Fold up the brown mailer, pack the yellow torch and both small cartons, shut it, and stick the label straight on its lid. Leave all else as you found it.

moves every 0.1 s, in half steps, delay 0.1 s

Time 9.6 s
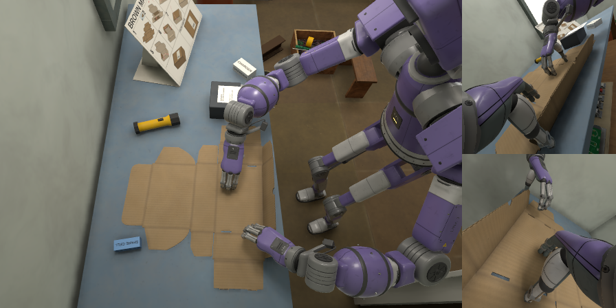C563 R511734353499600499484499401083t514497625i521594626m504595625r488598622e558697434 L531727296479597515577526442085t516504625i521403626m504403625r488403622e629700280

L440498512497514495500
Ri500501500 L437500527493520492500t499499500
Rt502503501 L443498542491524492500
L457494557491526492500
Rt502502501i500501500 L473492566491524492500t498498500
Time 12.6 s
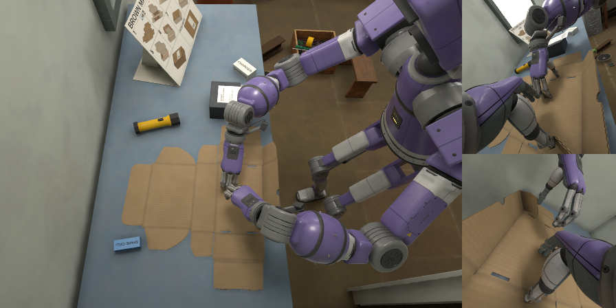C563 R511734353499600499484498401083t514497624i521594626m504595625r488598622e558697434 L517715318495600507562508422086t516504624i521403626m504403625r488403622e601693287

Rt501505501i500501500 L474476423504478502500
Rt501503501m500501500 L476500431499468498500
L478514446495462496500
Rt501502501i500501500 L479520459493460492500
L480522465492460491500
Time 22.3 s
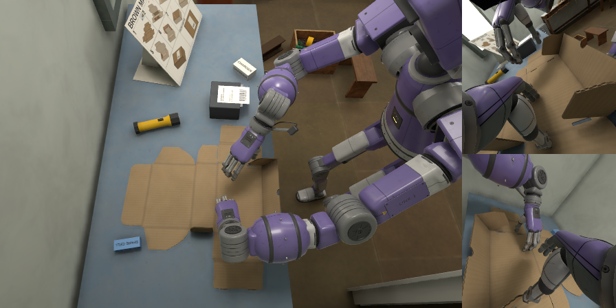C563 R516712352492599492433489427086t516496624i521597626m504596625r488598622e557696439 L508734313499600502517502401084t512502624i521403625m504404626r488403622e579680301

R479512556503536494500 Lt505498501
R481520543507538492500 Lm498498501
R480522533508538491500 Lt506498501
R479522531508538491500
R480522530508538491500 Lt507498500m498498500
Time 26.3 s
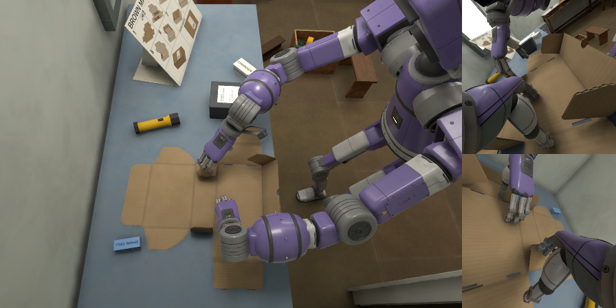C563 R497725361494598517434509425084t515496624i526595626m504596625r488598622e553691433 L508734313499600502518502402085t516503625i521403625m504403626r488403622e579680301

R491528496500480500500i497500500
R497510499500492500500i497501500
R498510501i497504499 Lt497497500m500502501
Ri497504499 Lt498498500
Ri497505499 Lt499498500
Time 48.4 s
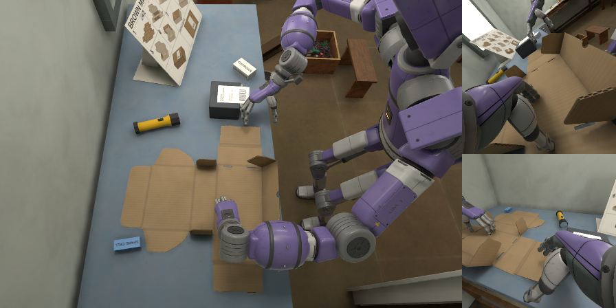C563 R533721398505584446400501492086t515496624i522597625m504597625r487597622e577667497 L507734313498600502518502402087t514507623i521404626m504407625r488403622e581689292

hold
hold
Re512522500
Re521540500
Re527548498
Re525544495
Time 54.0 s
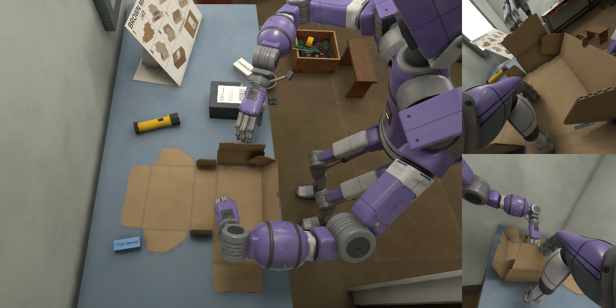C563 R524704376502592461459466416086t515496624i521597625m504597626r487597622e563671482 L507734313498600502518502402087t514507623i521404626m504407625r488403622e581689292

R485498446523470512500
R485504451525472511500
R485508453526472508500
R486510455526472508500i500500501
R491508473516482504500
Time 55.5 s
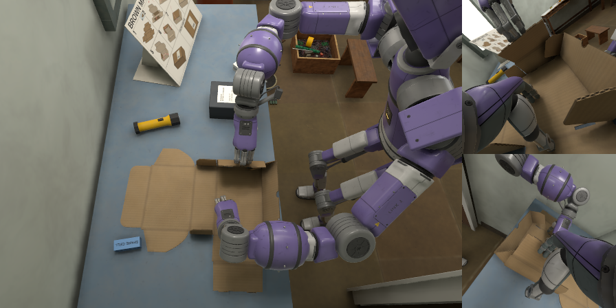C563 R519701362502597525495525403072t515504624i521591625m504590625r488590622e543651442 L507734313498600502518502402087t514507623i521404626m504407625r488403622e581689292

R443458501490498503500t500504500i500495500m500495500r500495500 L503494505501496497500
R410504501473496506500t500504500i500494500m500495500r500495500 L506474510501488497500
R391532503466496508500t500504500m500495500r500495500 L506470522499468498500
R391540503466496508500t500504500i500495500m500495500r500495500 L510480533499448498500t500500501m500499500
R409558502470496508500t500504500i500495500m500495500r500495500 L514494540502440499500t500501500
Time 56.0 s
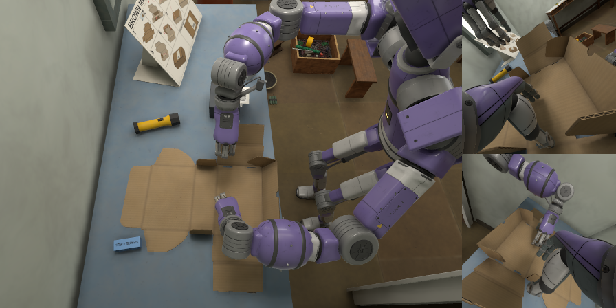C563 R502695362498599517496517401057t515510624i521582625m504582625r488582622e543649438 L508730315499600501528502404084t515503624i521404626m504404626r488403622e584690290

R430580503477498509500t500504500i500495500m500495500r500495500 L516496539500438500500
R462596501487498505500t500504500i500495500m500495500r500495500 L514498540500438500500
R484600500t500504500i500495500m500495500r500495500e510546481 L512498541500436500500
R497586499t500504500i500495500m500495500r500495500 L512500541502436499500
R500564500t500504500i500495500m500495500r500495500 L515500542502438499500t500499500
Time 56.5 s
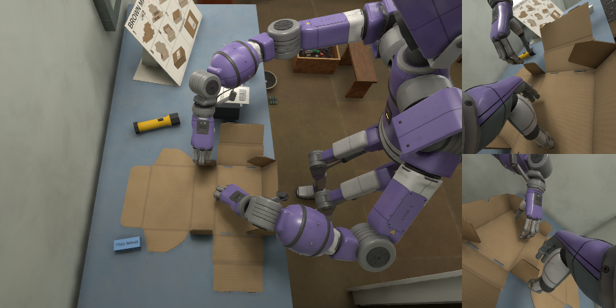C563 R488715361494600500498500400044t515516624i521575625m504574625r488575622e545663431 L511729326499600500574501433085t515504624i521404626m504403626r488403622e597697288

R500534500t500504500i500495500m500495500r500495500 L515498542502438499500
Rt500504500i500495500m500495500r500495500 L515500542499438498500
R498502501t500505500i500495500m500495500r500495500 L511506540499440498500
R500502500t500505500i500495500m500495500r500495500 L509512536499444498500
Rt500505500i500495500m500495500r500495500 L506522522500464500500
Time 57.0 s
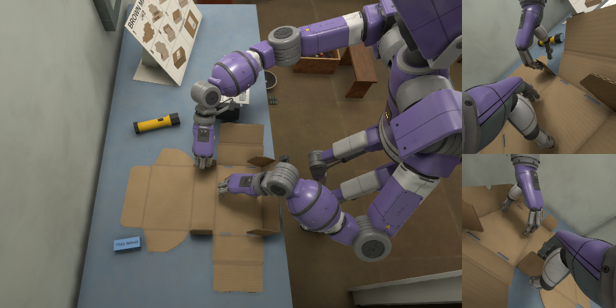C563 R487723362493600500498500400028t515523624i521566625m504566625r488566622e546667430 L516729337500600500599500486084t515503624i521404626m504403626r488403622e600708299

Rt500505500i500495500m500495500r500495500 L502530508
Rt500505500i500495500m500495500r500495500 L502534499
Rt500505500i500495500m500495500r500495500 L500532500
Rt500505500i500495500m500495500r500494500 L502526499m500499500
Rt500505500i500495500m500495500r500494500 L503526501500500496500
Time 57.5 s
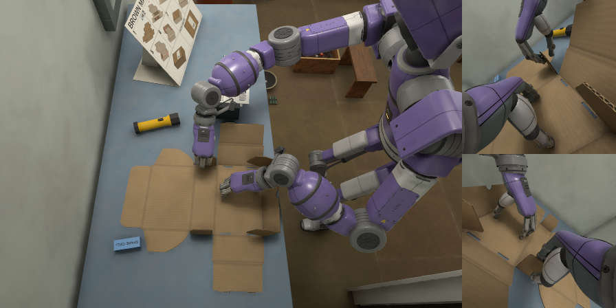C563 R488723362493600500498500400014t515530624i521559625m504559625r488559622e546666430 L516734339498600500600502498084t515503624i521404626m504405625r488403622e602710302

Rt500505500i500495500m500495500r500494500
Rt500505500i500494500m500495500 Lm500497501
Rt500505500 Li500499500
Lm501496502
Rt501511496i499494497m500497498r500495499 Lt501498501
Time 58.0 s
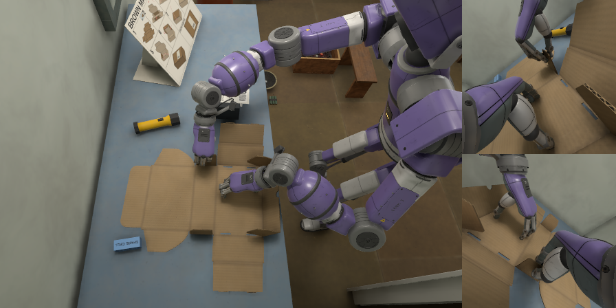C563 R488723362493600500498500400001t515536625i521552626m504552626r487552622e546667430 L516734339499600500600501498085t514504624i521404626m504405624r488403622e601710302

Rt502521491i499488494m500494496
Rt503528486i498484492m501492495r501495498 Lm501495502
Rt503528487i498485493m501493496r501495497 Lt502498501
hold
L504526500m501494502
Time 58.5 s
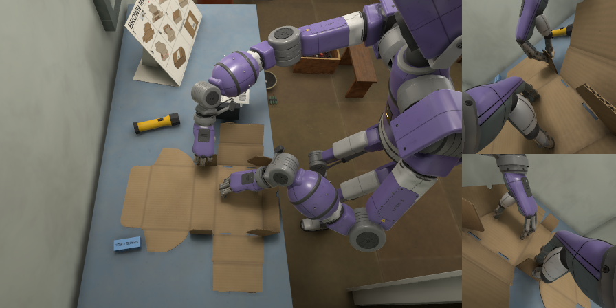C563 R488723362493600500498500400000t516538624i524550625m504551624r487550622e546667430 L516734339498600500600502498085t514504625i521403626m504405625r488403622e602710302

R497498499 Lm501493501
Ri496485493
R497498499
Lt502498500m500493501
Lm500492501
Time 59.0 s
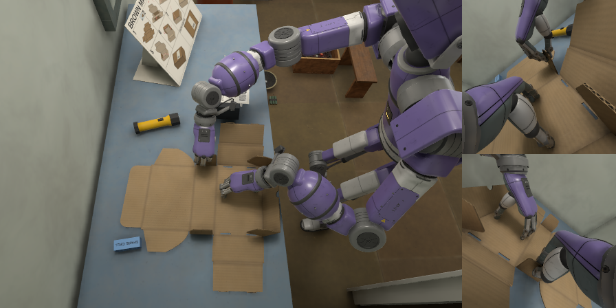C563 R488723362493600500498500400000t515538624i518550625m504551625r487550622e546667430 L516734339498600500600502498085t515503625i521403626m504405626r488403622e602710302

hold
R503494501501502509500 Lt502498500
R518488499501502522500 Lm500492500
R537484500500500528500 Lm500491500
R548486500500500523500
R555492499499500514500e502490556 Lt502498500
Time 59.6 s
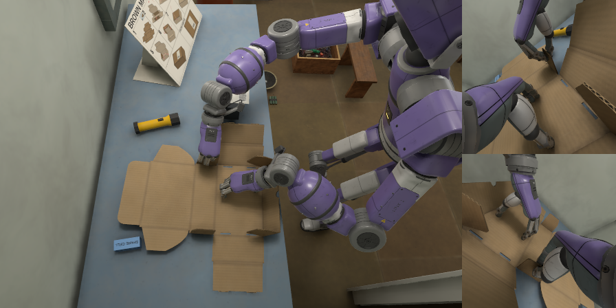C563 R492721362478598501498500400000t514538624i518550625m504551624r487550621e546667444 L516734339498600500600502498085t515504624i521403626m504405625r488403622e602710302

R562500496e504492544 Lm500490501
R564512495e505500532 Lm499489501
R561526497 Lt502496501m499488501
R553538500501500495500 Lt503496501
R544548500501500490500 Lt503496501
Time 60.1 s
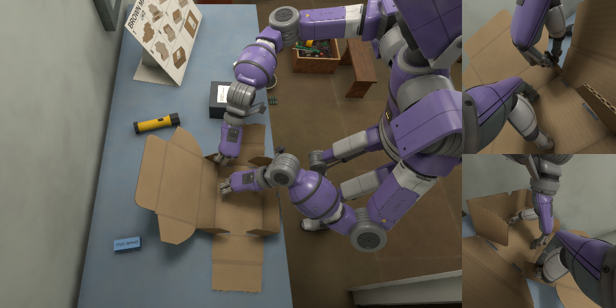C563 R505722361472596500498499400000t511538624i517550625m504550624r487550621e548667452 L516734339498600500600502498086t514504624i521403626m505405625r488403622e602710302

R526548501502500483500t508528487m500494498 Lt503496501m499488500
R506544503502500471500 Lm498490500
R495534503502502471500 Lt503496501
R493526504501502481500
Rt505526488i502483492 Lm499495500
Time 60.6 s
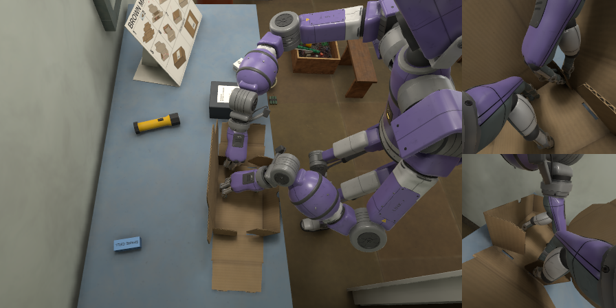C563 R511728360486599499499499400000t514539624i517551625m504551625r487550621e548671449 L516734339498600500600502498088t515503624i521403626m504399625r488403622e602710302

R492518507502500496500 Lm499497501
Lm499499501
Ri500484493r501496499 Lm499500501
R494516506 L501504497m499500501
L501468497t503495502m499501501
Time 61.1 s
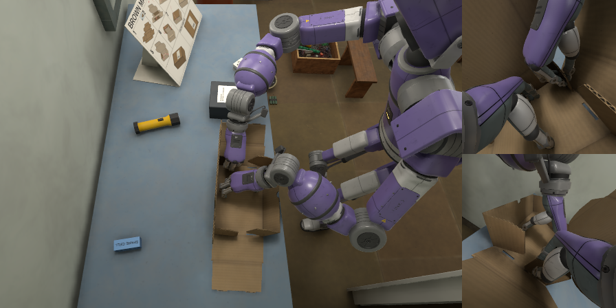C563 R511729360488599499499499400000t515539624i519551625m504551625r487550621e548671449 L516734339498600500600502498089t515504624i521403626m504398625r488403622e602710302

Ri502482492r501495498 L499430491502508499500t502498501m500504501
L503406477501520502500t499502500m501505500
L509412460502536503500t498503499
Rt502526489i498484493 L514432444503552505500
L516448435504560507500e533452433
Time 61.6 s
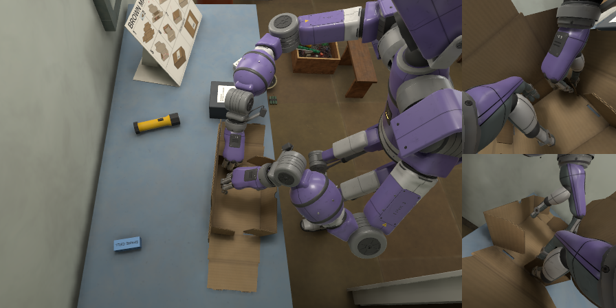C563 R510729361488599499498499400000t516539624i522551626m504550625r487549622e548671449 L517718335498600501599502484084t517502625i521403626m504402626r488403622e598704295

L517460433505562509500e535454441
Rt501526488i496486494 L516468431505564509500e531456450
L516476431503564510500e521462460
L515486434503562510500
Ri497484492 L515496434505562509500
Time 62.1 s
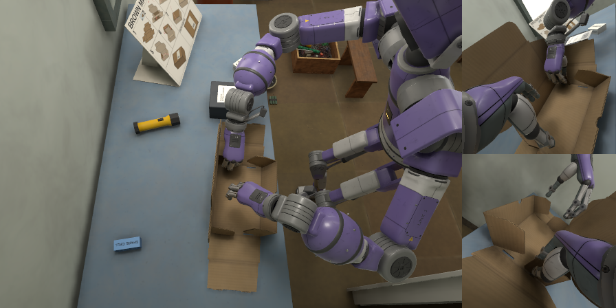C563 R510729361488599499498499400000t516539624i522552626m504550625r487549622e548671449 L521707318492599506575510435085t516503625i521403626m504402626r488403622e605693280

L514504432504564507500
L514512432502564508500
L516516431503564510500
L515518434503564510500
L511514447501550506500
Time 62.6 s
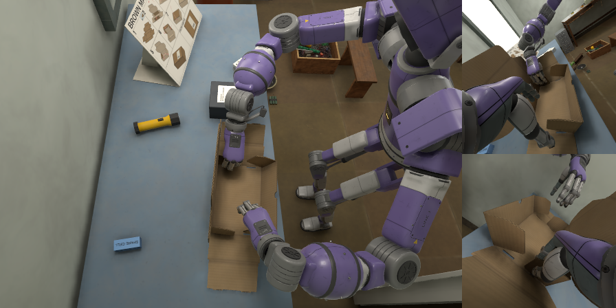C563 R510729361488599499498499400000t516539624i523552626m504550625r487549622e548671449 L525708301490598515529517406085t516503625i521403626m504402626r488403622e602686277

L506508474499526503500
hold
L498502501
hold
Lt504498501i500497499
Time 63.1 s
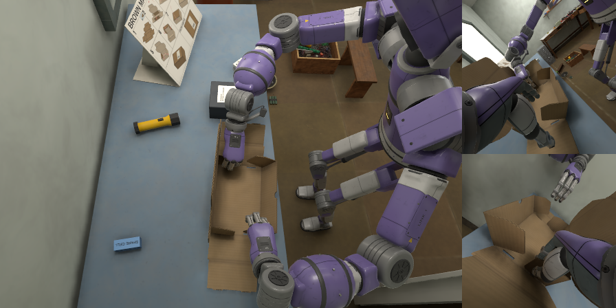C563 R510729361488599499498499400000t516539624i523552626m504550625r487549622e548671449 L526710294491598518506519402085t516503625i521403626m504402626r488403622e597684277

Lt532479500i501485495m500491499r500497499
Lt554451487i503471487m500477498r499485497
Lt551427468i505464478m500457486r497473491
Lt516420454i505469477m501460482r496465484
Rt501525489i497483493r502495497 Lt485439462r497474485
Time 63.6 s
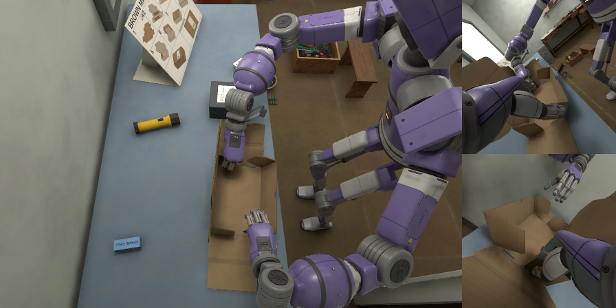C563 R510729361488599499498499400000t516539624i523552626m504550625r487549622e548671449 L526710294491598518506519402068t571458613i524374613m504377623r486387618e596684277

Li501494494m500490491r498486489
Lt490490493i500499498m500493493r499491491
Ri501481491m501493496r500496498 Lt495496498r499493493
L493524500500502500500t497498499i500500499r499496496
L485564497499504498500t497498500i500501500m500499499r500498499
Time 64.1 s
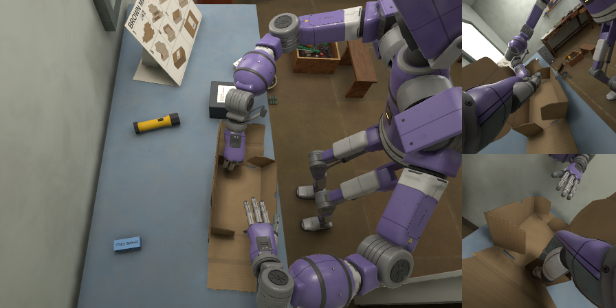C563 R510729361489599499499499400000t515539624i518551626m504551625r488549621e548671449 L526710294491598518506519402030t558398575i527359600m504348603r483357599e596684277

L480584498501504497500i500501500
Rt501525489i500482492 L485572497t500500499i500496495
L492552498500502500500r500500499
L497538499r500501500
L490528499499498494500
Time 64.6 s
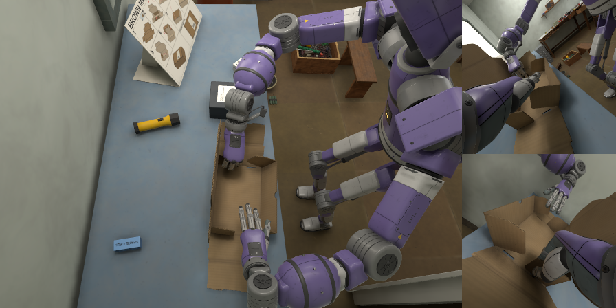C563 R510729361489599499498499400000t515539624i519551626m504551625r487549621e548671449 L523726294493598519504519402028t555396574i526360602m504347602r483355598e592687282

L481520499498494485500
L471514498499492482500
L471510498498494485500t503501500
L472510500498496492500t502501501
L472510500497498495500i500501500
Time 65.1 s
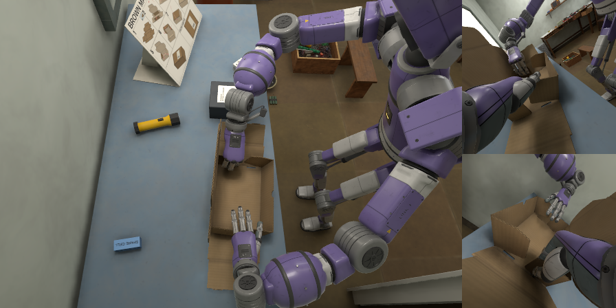C563 R510729361489599499498499400000t515539624i519551626m504551625r487549621e548671449 L519731293502598518509518402029t556397574i526359601m504347602r483356598e584685286

L472512500500498496500t500500501i501497496
L473512502500498496500t498499501
L481514499498498497500t496499501
L491518501499496494500t495499501
L499516498498496492500t496499501i500497496
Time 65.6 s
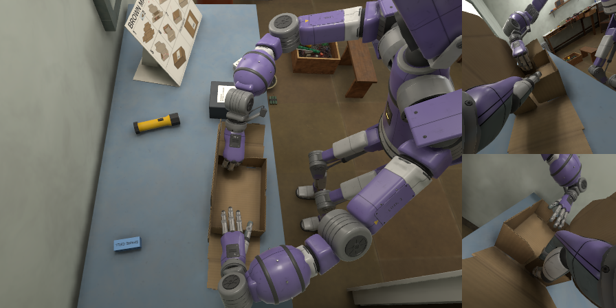C563 R510729361489599499498499400000t515539624i519551626m504551625r487549621e548671449 L513733294506598518512517402029t557397574i527359601m504347602r483356598e573679292

Ri500481491 Li500501500
L501506497t499500501i500497496
Lt500501501
Rt500525489i498484493 Lt501501501
R501512502t500513496i498492497m500497499r501498499 L499506498499500498500t502501501
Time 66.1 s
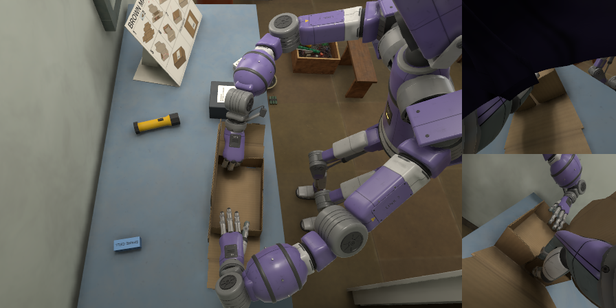C563 R510729361488599499498499400000t515539624i522551626m504550625r487549621e548671449 L513735294509598517514516402027t553395574i526360601m504347602r483355597e571678293

R498504501t499500500i501500500m500499500r500499500 L502508499500500496500i500501500
R497500499t500499500i502500500m500501500r500501500 L502508499499500494500t502501501i500497496r499500501
R498498501t500499500i501501500m500502500r500502500 Lt502501501
R498486501t500499499i500502499m500502499r500503500 L502508499r499502503
R498466501t500498499i500503499m500503499r500503500 Lt502501501r499502503
